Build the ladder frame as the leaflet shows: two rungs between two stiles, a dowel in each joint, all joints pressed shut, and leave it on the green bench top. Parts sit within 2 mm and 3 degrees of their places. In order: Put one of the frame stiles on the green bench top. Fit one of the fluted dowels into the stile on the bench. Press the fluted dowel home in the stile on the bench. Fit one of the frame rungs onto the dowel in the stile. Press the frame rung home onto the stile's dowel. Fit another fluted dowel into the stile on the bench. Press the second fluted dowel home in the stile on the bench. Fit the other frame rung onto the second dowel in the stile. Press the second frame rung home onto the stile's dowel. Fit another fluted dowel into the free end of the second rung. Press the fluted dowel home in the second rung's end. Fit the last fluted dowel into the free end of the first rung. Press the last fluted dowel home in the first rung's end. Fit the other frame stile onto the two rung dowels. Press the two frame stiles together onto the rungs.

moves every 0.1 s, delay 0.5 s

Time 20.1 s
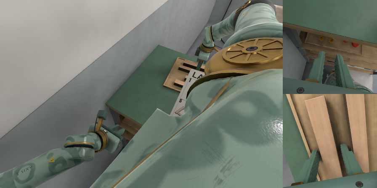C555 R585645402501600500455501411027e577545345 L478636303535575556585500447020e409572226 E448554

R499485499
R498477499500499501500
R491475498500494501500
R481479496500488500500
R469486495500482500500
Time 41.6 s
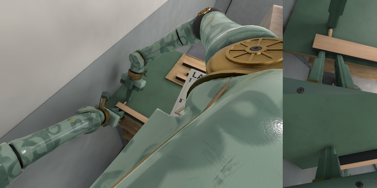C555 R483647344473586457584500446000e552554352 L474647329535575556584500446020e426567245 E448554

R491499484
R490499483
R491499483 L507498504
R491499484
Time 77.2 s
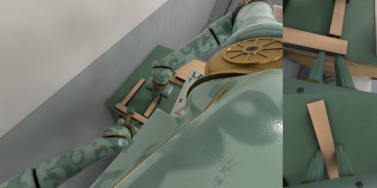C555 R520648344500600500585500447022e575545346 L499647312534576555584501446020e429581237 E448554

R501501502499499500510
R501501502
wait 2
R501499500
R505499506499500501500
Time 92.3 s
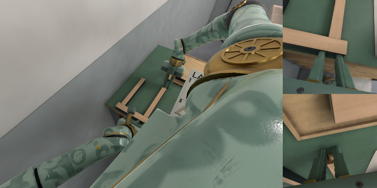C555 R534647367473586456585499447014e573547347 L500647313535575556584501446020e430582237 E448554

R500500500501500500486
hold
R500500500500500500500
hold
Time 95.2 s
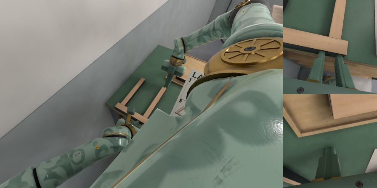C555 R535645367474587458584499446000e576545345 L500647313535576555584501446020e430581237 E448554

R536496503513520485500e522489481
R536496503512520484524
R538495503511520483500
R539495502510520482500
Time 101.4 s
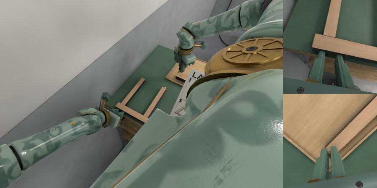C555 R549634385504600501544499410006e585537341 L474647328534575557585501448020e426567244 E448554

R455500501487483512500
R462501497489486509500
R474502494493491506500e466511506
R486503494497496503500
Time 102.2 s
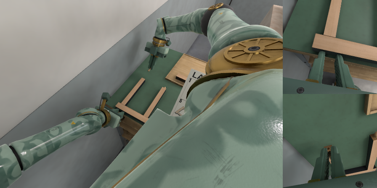C555 R510634387474587458584499446006e552553353 L474647328534575557585501448020e426567244 E448554

R500504499
R501510499
R500518498
R500523498
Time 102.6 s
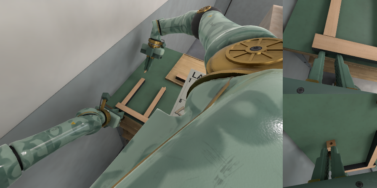C555 R508635386473586457585500447006e551553353 L474647328534575557585501448020e426568244 E448554

R499522497
R498516497
R498510496
R498505495
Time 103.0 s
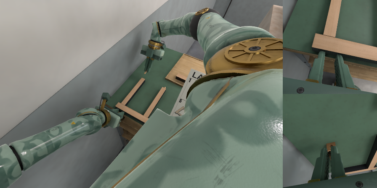C555 R508638386473586457585500447006e550555353 L474647328534575557585501448020e426568244 E448554

R497502494
R496500493
R495499492
R495500491
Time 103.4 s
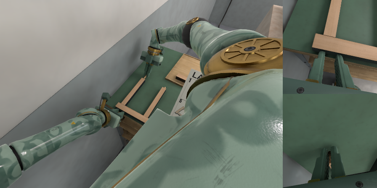C555 R507647385473586457585500447006e545561351 L474647328534575557585501448020e426567244 E448554

R495500491
R495500492
hold
hold
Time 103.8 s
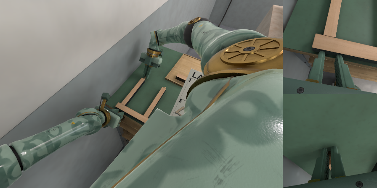C555 R506647383474587458585500447006e546560351 L474647328534575556585501448020e426567244 E448554

hold
R497500497
R499500499
R500500501
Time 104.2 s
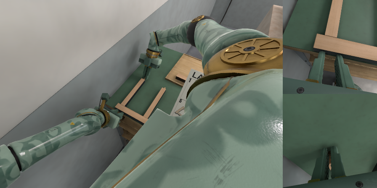C555 R505647381474587458585500447006e549559352 L474647328533576556586501448020e425567244 E448554

R501500502499500501510
R501500501500500500508
R501500501500500500500
hold
hold
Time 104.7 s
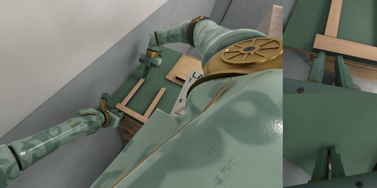C555 R505647382474587457585500447006e548560352 L474647328534576556585501448020e425567244 E448554

R503500503
R505500507
R506499509
R505499508
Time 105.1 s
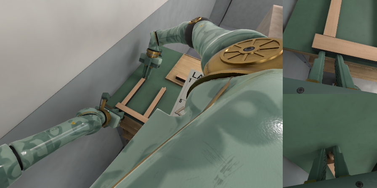C555 R506648383473586457585500447014e547560351 L474647328534575556585501448020e426567244 E448554

hold
R501500501
hold
R501500500500500500486
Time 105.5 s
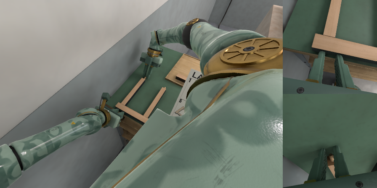C555 R507648385473586457585500447014e545561351 L474647328534575557585501448020e426567244 E448554

hold
hold
hold
R499499499
R498499497
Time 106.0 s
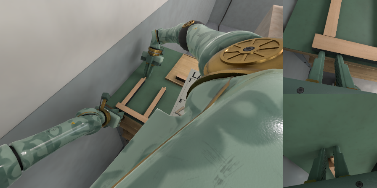C555 R508648386473586457585500447014e543563351 L474647328534575557585501448020e426567244 E448554

R497499495
R496499492
R494500490
R491500487
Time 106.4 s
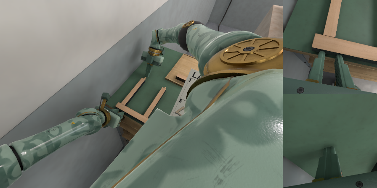C555 R508648386473586457585500447000e543563351 L474647328534575557585501448020e426567244 E448554

R489499485
R488499483
R488500483
R489500484
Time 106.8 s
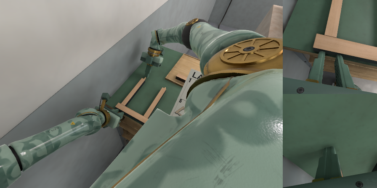C555 R507648385474587458585500447000e545561351 L474647328533576556585501448020e425567244 E448554

R489500486
hold
R490501487
hold
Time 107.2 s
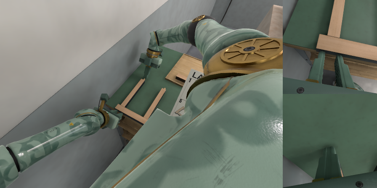C555 R506647382475588460585500447000e550559352 L472648327533577555586501448020e424567244 E448554

hold
hold
R493500492
R496500496
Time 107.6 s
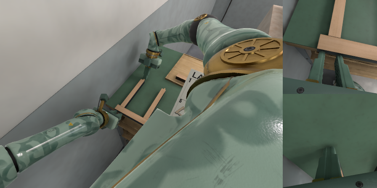C555 R505647381475588460585500447000e550558352 L472648327532577555586501449020e424567244 E448554

R500496503
R505492508497499502500
R510485509499496500500
R515480508502492499500
R519482503504486498500
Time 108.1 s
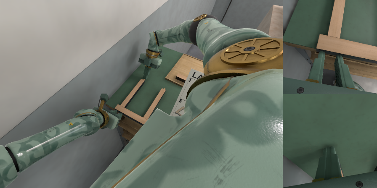C555 R505647382475588460585500447000e550558352 L473648327532577555586501448020e424567244 E448554

R523488498506480497500
R525493495507475497500
R527495494508473498500
R528496494509473499500
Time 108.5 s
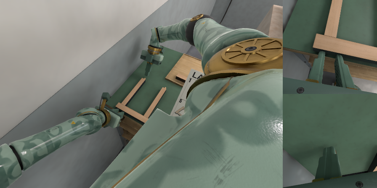C555 R509642385477587457588500452000e549557352 L474647328534575556585501448020e426567244 E448554

R529496494509474499540
R530496493509474500540
R531495493509474501540
R532494493509473502510
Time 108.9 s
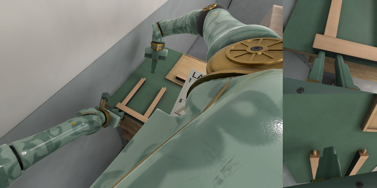C555 R520638384494592462599500484000e557550352 L474647328534575557585501448020e426567244 E448554

R534494492508473503500
R538494491508473504500
R541493490508474505500
R544492488507475505500
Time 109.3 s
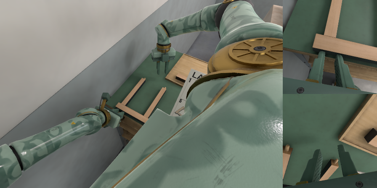C555 R532637381506597475598500522040e569544349 L474647328534575557585501448020e426567244 E448554

R546492486506476505500e538485468
R545494486504479505500e533486467
R540497488503484504500
R530500491502490502500
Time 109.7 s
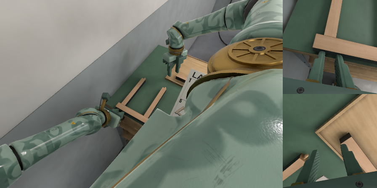C555 R545635379507599489584500554041e581540343 L474647328534575557585501448020e426567244 E448554

R516501495501495501500
R507501498
hold
hold
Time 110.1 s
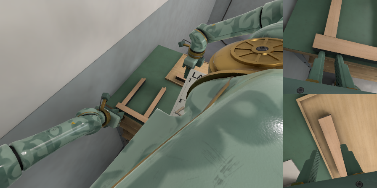C555 R564632374502600499562500578041e596533331 L474647328534575557585501448020e426567244 E448554

hold
R499504499500500501500 L501500498500500500540
R498510499 L502500496500500500540
R498517499 L507499492500500500535
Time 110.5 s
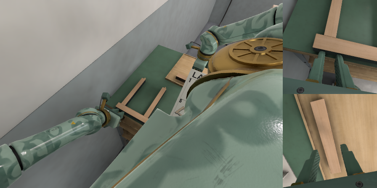C555 R570632372501600500557500582041e600530325 L474647328534575557585501448020e426567244 E448554

R498521499 L512499489
R499521499500499500500 L519499487
R499519499 L523499486
R500514499 L520498489
R500509499 L515499493
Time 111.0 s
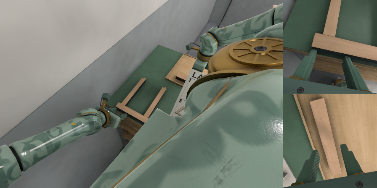C555 R570635372500600500557500582041e598531327 L475647327534575556585501448070e425568243 E448554

R500504500500500500500 L509500497
hold
L501499500
hold
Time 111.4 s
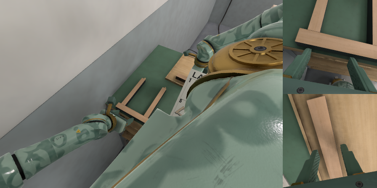C555 R569644371500600500556500583041e595534332 L483647322534575556585501448070e425573240 E448554

R500499499500500500460
L500500500
hold
hold
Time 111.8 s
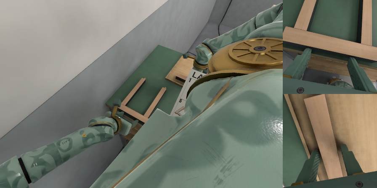C555 R570646371500600500556501583041e594535332 L486647321534575556585500448070e426574240 E448554

R500497500
R500493500
R499486500
R496478500
R488475502e508496491
